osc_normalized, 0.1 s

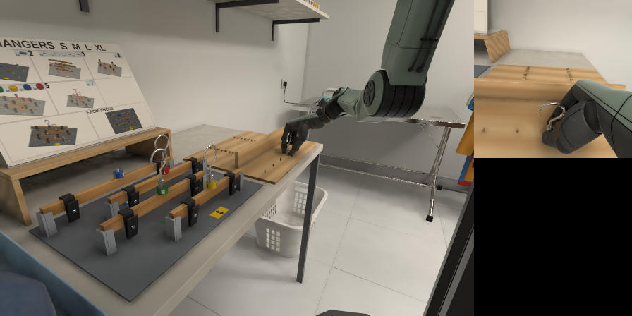R 442 -253 28, 10 49 -87, 97 -22 -1, 3, tips 20 38 149, 21 69 151, 8 53 89, -13 48 80. Base. Camera 40 607 346, 56 -75 -36, -80 -60 2

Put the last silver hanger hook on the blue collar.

[0.000, 0.000, 0.000, 0.000, 0.000, 0.000, 1.00, 0.000, 0.031, -0.006, 0.007, -0.033, -0.007, 0.000, 0.000, -0.006, 0.000, -0.006, -0.012, 0.000, 0.000, 0.000]
